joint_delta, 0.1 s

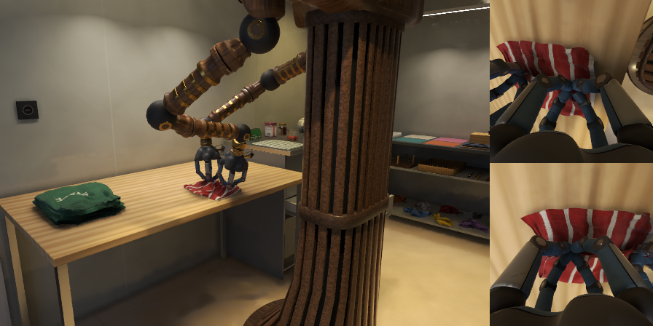R joints 14 75 -119 77 83 -62 -68, 655 -10 840, -6 -4 -100, -72 70 2, 6, tips 0 -14 174, 13 -1 172, -2 12 171, -7 -1 169. L joints 33 56 -122 114 24 -80 144, 507 -7 845, 36 -4 -93, -66 -72 -23, 5, tips 0 13 173, 9 3 171, 0 -12 173, -15 0 174. Torso joints 500. Base. Camera -684 1085 1319, 69 -69 -22, -71 -70 0

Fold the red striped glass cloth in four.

R485509505481532477482494t500520486i471502478m502471478r524501482 L513508512510533510484495t500482487i472497478m500530476r533500475 B500500500
